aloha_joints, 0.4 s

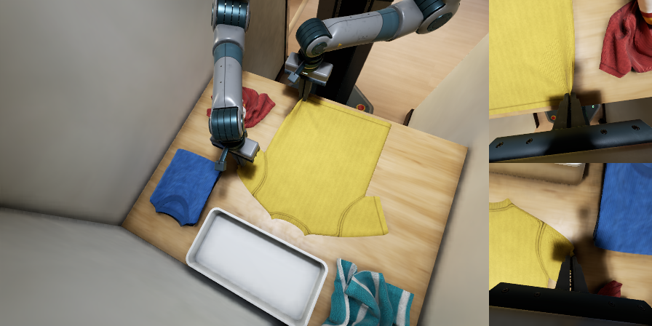R joints 19 12 -22 84 18 -97 29, 557 -212 27, 0 0 -100, -15 -99 0, 3. L joints -3 -3 -54 102 -4 -103 44, 271 -81 24, 0 0 -100, -15 -99 0, 3. Torso joints 930. Camera 789 -23 812, -27 -21 -94, -31 94 -12
[-0.048, -0.053, -0.942, 1.784, -0.071, -1.794, 0.773, 0.03, 0.326, 0.209, -0.379, 1.464, 0.308, -1.695, 0.503, 0.03, 0.930]

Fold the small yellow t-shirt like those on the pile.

[-0.066, -0.020, -0.903, 1.855, -0.006, -1.771, 0.746, 0.01, 0.343, 0.198, -0.412, 1.553, 0.259, -1.794, 0.548, 0.02, 0.930]
